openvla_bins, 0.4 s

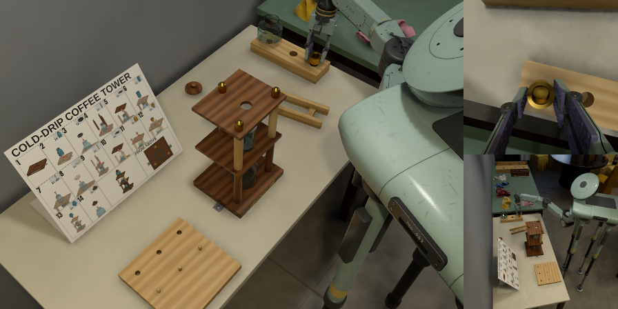R 285 -339 1646, -8 73 67, -90 -34 26, 38. Base. Camera 1156, 0 -62 -78

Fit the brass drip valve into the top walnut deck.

122 106 86 128 136 138 57 128 128 128
